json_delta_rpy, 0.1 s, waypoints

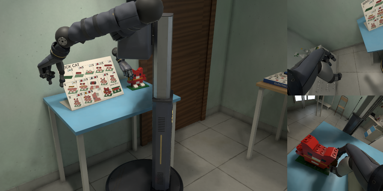R 181 -479 88, -15 -14 -98, -66 75 0, 24, tips 15 24 124, 24 62 125, 6 64 125, -10 40 60, -21 40 54. L 291 449 374, 0 0 -100, -94 34 0, 31, tips 15 -15 124, 15 -78 125, 6 -43 74, -10 -40 66, -21 -40 59. Base. Camera -213 1351 722, 14 -91 -39, -99 -15 -1

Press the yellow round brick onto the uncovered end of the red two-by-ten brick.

{"right": {"rotation": {"roll": 0.4, "pitch": 0.0, "yaw": 0.0}, "grip": 0.10, "thumb": {"thumb_x": 2.0, "thumb_y": 25.3, "thumb_z": -8.0}, "index": {"index_x": -2.2, "index_y": -13.0, "index_z": -4.8}, "middle": {"middle_x": -0.6, "middle_y": -12.2, "middle_z": -5.0}, "ring": {"ring_x": 0.0, "ring_y": 1.0, "ring_z": -2.5}, "little": {"little_x": 0.2, "little_y": 0.4, "little_z": -1.3}}, "left": {"position": {"x": -0.9, "y": 0.9, "z": 0.5}, "rotation": {"roll": -0.2, "pitch": 0.1, "yaw": 0.0}, "grip": 0.31, "thumb": {"thumb_x": 0.1, "thumb_y": 0.0, "thumb_z": 0.0}, "index": {"index_x": 0.1, "index_y": 0.5, "index_z": 0.0}, "middle": {"middle_x": 0.0, "middle_y": 0.0, "middle_z": 0.1}, "ring": {"ring_x": 0.0, "ring_y": 0.1, "ring_z": -0.3}, "little": {"little_x": 0.2, "little_y": 0.0, "little_z": 0.1}}}
